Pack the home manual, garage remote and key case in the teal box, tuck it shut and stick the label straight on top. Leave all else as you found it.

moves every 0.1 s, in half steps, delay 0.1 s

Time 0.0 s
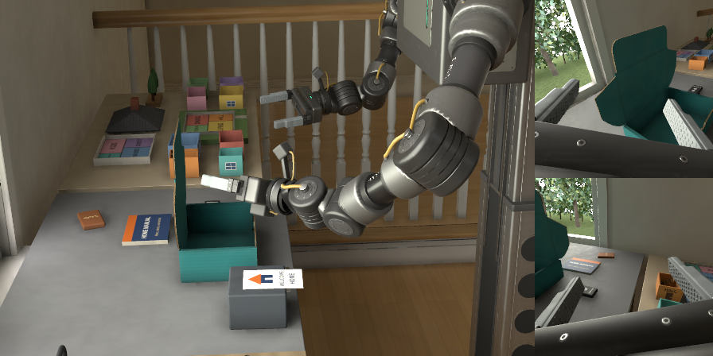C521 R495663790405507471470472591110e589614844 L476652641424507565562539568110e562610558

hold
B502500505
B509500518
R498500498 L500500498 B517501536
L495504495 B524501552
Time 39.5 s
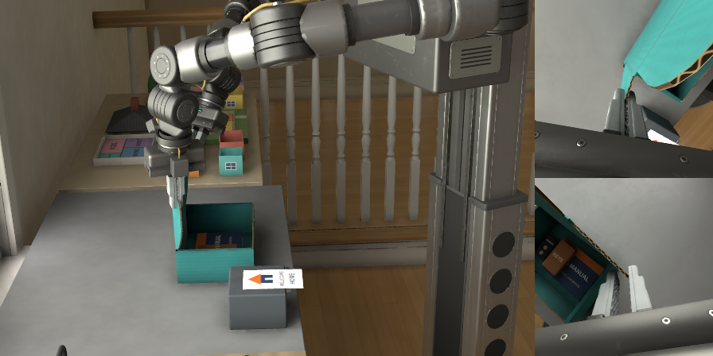C521 R450672726462582457425499566014e486593816 L452667648495599514593500536002e506575612

R519500479500534500500 L518500510500464498500
R513500480500532500500 L514500512500460498500
R511500480500532500500 L512500512500458498500
R511502482500530498500 L512500514500458500500
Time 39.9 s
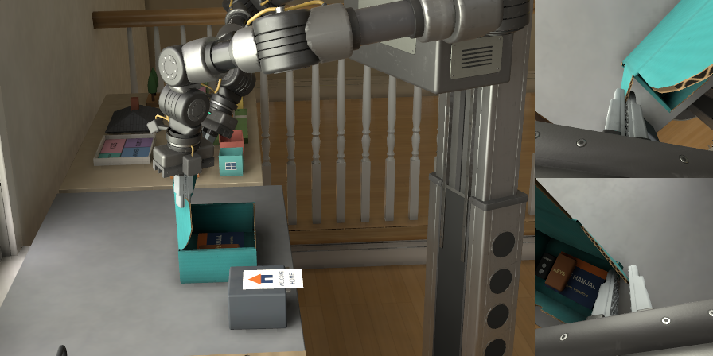C521 R453672723453582467442499582014e484598812 L455667649491599511581500558002e507577608

R511502482500528500500 L512500514500460500500
R513502482500524500500 L512502514500460502500
R515502482500520500500 L512502514500460502500
R513502482500512500500 L512502514501460504500
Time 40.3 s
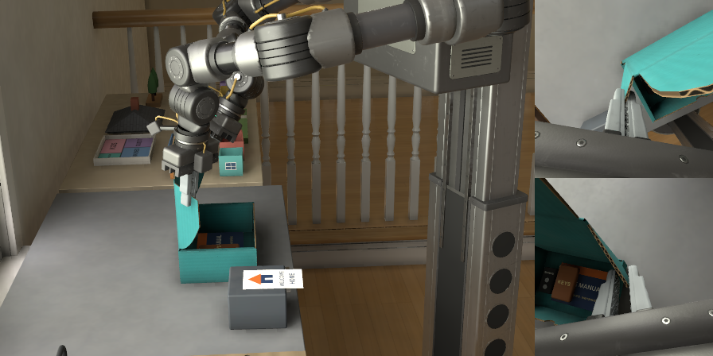C521 R456672720448582476458500591014e478604803 L457667651487599508561501579002e508579606

R513502480 L510502515503458504500
R513502480500500500500 L510502515503458504500
R513502480500494500503 L510502515502458502500
R513500482500490500500 L508502515502460502500
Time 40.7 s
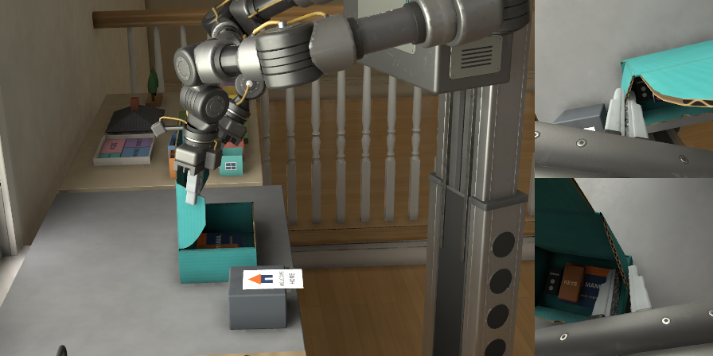C521 R459673716447582477461500592014e472606792 L459667653483598505535502594002e508582605

R514502484500484500508 L508502515503460504500e498504512
R514500484500476500500 L508502515503460504500e496500515
R512500486500470500506 L506502515503458504500e496500517
R512500484500464500500 L507502517503458504500e495492519
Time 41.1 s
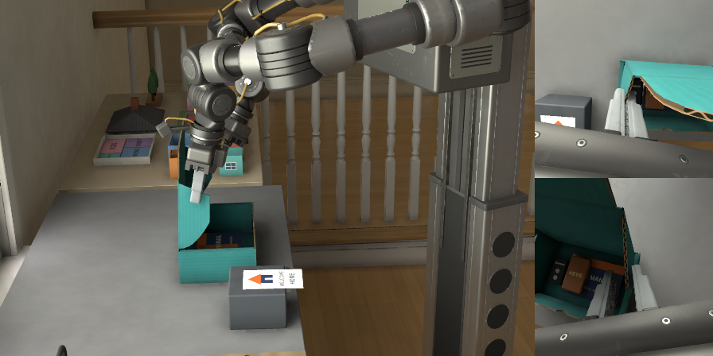C521 R461673714450582473452500588022e475608796 L460668655480598501511501599002e508583607

R512500486498460500505 L506502515503466506500e496488513
R512500486498458500500 L508502511503478508500e498492502
R515502492498458500504 L511504506501488510500e501504496
R518504495500458500500 L515506504500494514500
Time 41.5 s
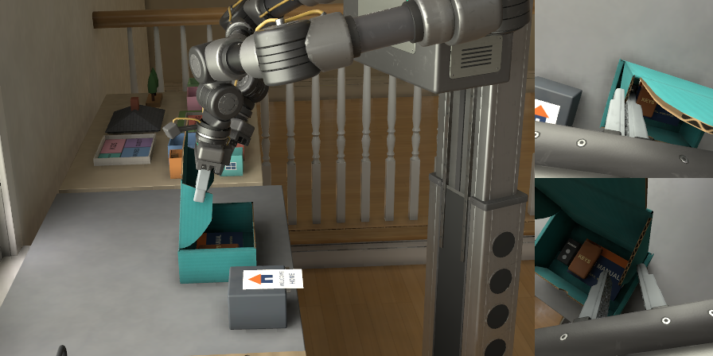C521 R464673711460582459428500570038e482607805 L461668657475597498487499599002e507582609

R528508500496458503505 L523512503499500522500
R539512502489462508500 L529516502498504531500
R547516505481464509506 L533522503497504537500
R549520505479466509500 L535524503497502537500
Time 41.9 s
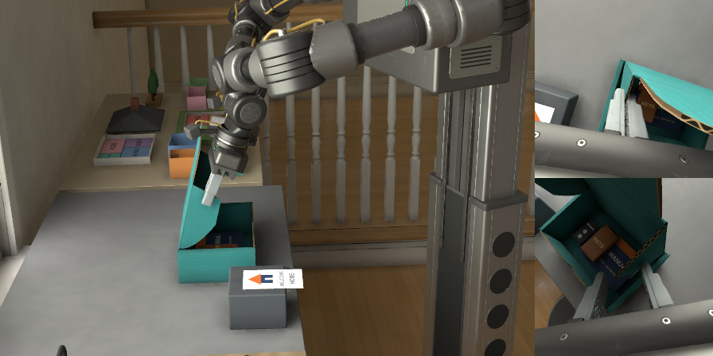C521 R470676711471579446412500548049e487605811 L466671657458591497487498599002e509585605

R545522503483470509507 L533526503498502539500
R541528502489474506500 L529530502498502541500
R535530501492480503500 L526532500498504539500
R526528500496486501500 L524528500499502533500
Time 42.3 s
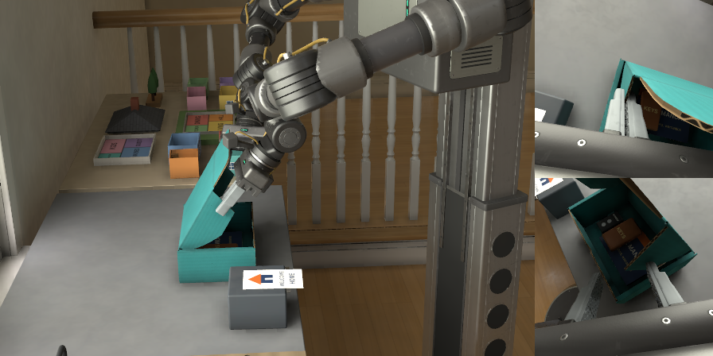C521 R479681712480571433404500529057e495605817 L472676658434575496489496599002e512594602

R514516512500492500513 L520524501498502529500
R498502531 L518524501498502527500
R480488543497500494507 L514522502498504525500
R466480543494506485500 L510522501497502523500
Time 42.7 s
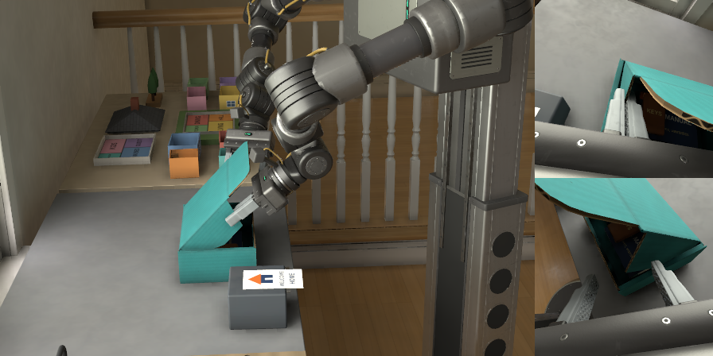C521 R481683716483571431403500524076e497604819 L476681658420560495491496600002e513598605

R455478535491512477504 L508520499497502521500
R443482525488514472500 L508520499499502520500
R437488513487514468504 L508518497498502516500e502520552
R436492501487516466500 L506514499498500514500e507532547
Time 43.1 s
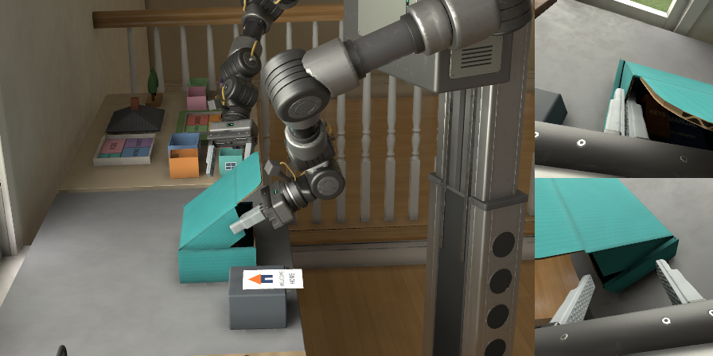C521 R471679723489568427407518531085e495596822 L478685658412547495493497600002e511598617

R440498489487516466504 L504510501499500510500e510530539
R444504476489516467500 L502506502499500506500e508526527
R448510461491516467500 Le507518517
R456516446491514467500 L500502500500500502500
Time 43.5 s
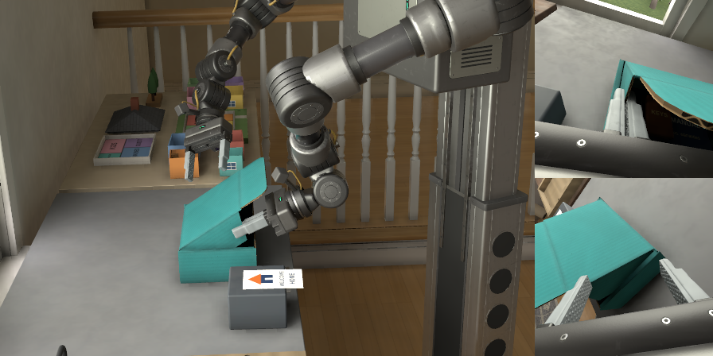C521 R458679720497563422418543538089e491598818 L479687658409541495494497600002e512604625

R464524435491514467500
R476532431493514469500
R486536433494512477500
R498538446
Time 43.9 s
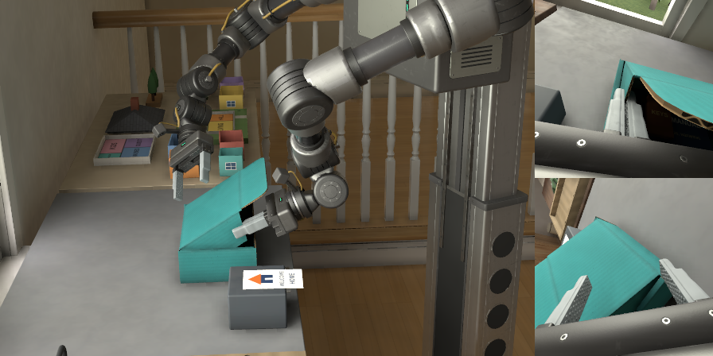C521 R452684707503558419434562542089e485609806 L479687658409541495494497600002e513605626

R504536461
R509532480
R509522493
R504512499
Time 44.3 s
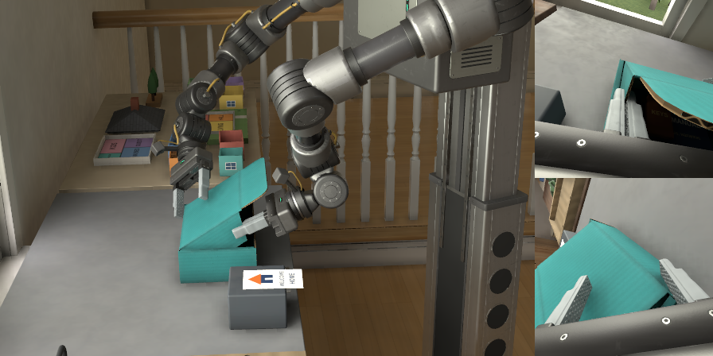C521 R453691700503557418436564543089e484617799 L479687658409541495494497600002e513605626

hold
R502502500 L500500500
hold
L500500500500500500513
hold
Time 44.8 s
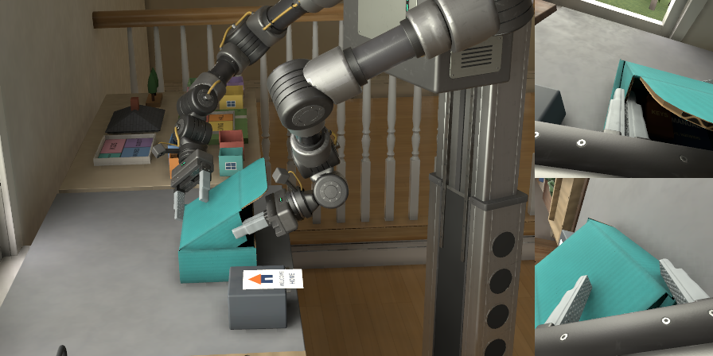C521 R453692700503557418436564543089e485618798 L479687658409541495494497600002e513605626

hold
hold
L504498499
L522488501502500498500
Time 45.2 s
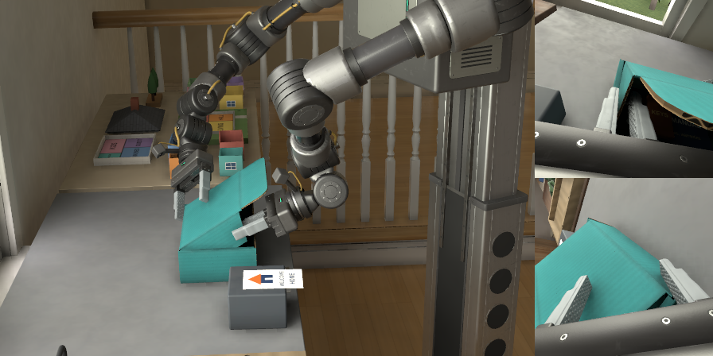C521 R453692700503557418436564543089e485618798 L478687658409541495494497600015e513605626

L541478502503500493500
L549474503508500489500
L545474503516498485497
L534482509524496482500
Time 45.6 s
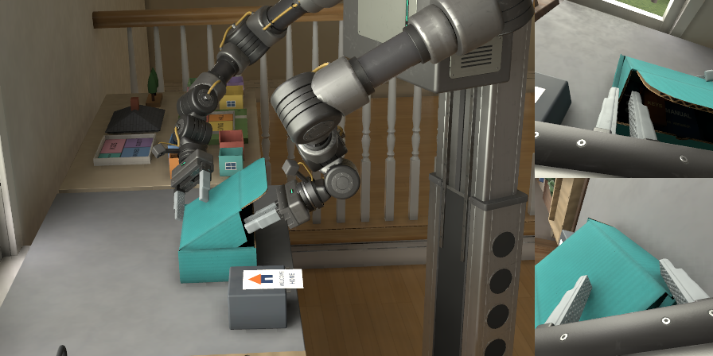C521 R453692700503557418436564543089e485618798 L486683658411546497493494600015e515608616

L522490515529494479500
L515494522531494479500
L516494526531492479500
L517492530529490479500
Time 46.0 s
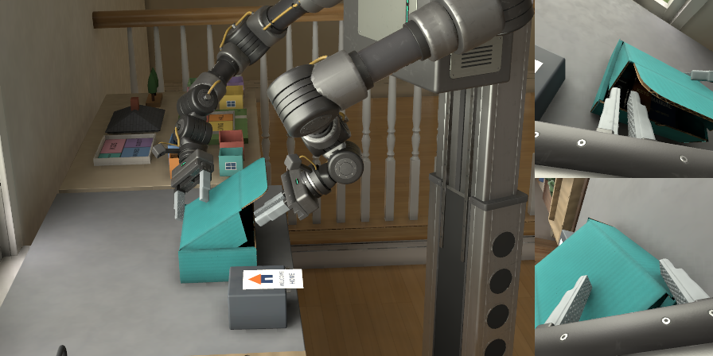C521 R453692700503557418436564543089e485618798 L491681662419558504487475596012e514603611

L517490534531488479497
L518490538534488481500
L518488542534488483500
L519484544532486487500
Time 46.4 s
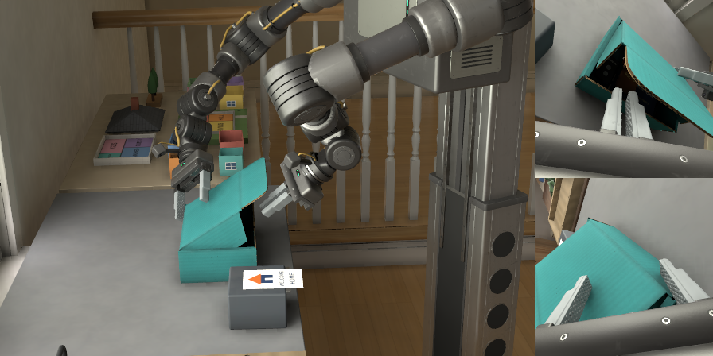C521 R453692700503557418436564543089e485618798 L494679669427567512475457587008e512598610

L519482546532486487500
L521482543535486489500
L519480544535488491500
L519480544535488493503e478456526
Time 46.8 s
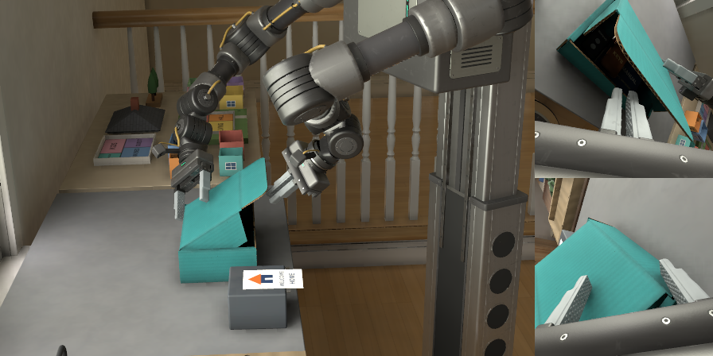C521 R453692700503557418436564543089e485618798 L498676677431569519463443573008e512598609

Re494494499 L515478546535490493492e478448532
L513476545535490491500e476440542
L510476543537490490500e476432556
L508478541537490488500e483446551
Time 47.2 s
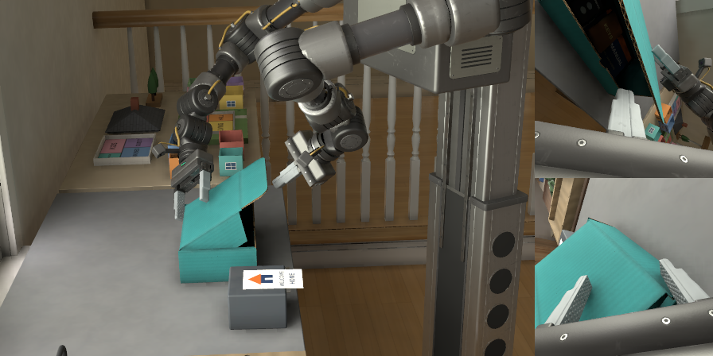C521 R453692700503557418436564543089e484617798 L501671687433567533453428551000e508588616

L504478540537492488500e496488513
L500476540536492487500e505518479
L497476537536492487500e511534464
L493476537536494487500e514538459
